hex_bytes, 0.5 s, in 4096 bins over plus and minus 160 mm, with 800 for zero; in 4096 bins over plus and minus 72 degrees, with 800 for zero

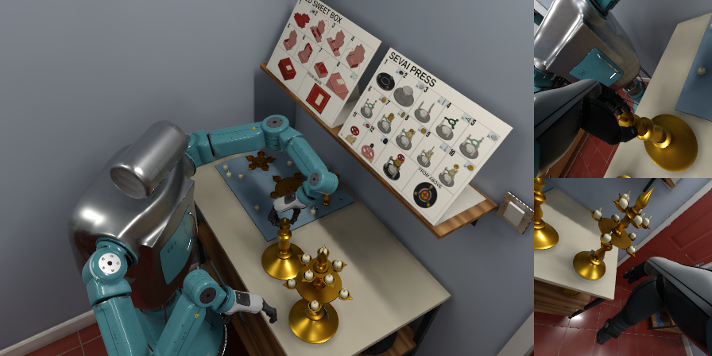R -55 1099 572, 0 100 0, 99 0 12, 96, tips 15 -12 123, 21 106 124, 4 106 125. L 51 1122 922, 0 100 -1, 100 0 1, 27, tips 16 -26 124, 24 -67 125, 6 -68 125. Base. Camera 1347, 0 71 71, 100 1 0

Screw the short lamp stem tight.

8008008008008008000008008008008008008008008008007FE8047FC7FF7FB95EE00800800800800800800800800800800800800
